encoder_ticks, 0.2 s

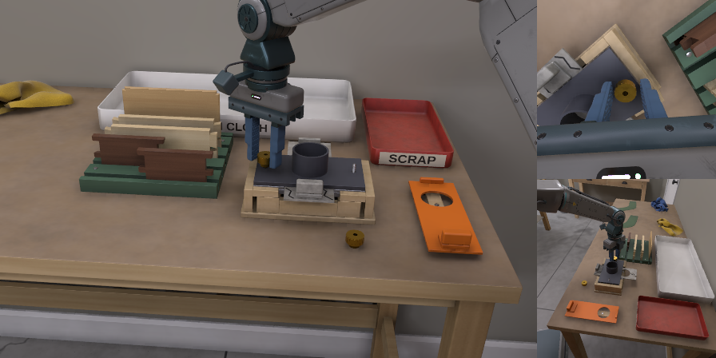R joints -5 42 19 77 -14 63 79, 639 174 79, 1 0 -100, 80 60 1, 34. Torso joints 434. Camera -186 422 496, 84 -26 -47, -28 -96 2
1989,2522,2265,2923,1887,2769,2945,34,434

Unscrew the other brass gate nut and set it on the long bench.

1976,2515,2239,2930,1907,2757,3131,34,434
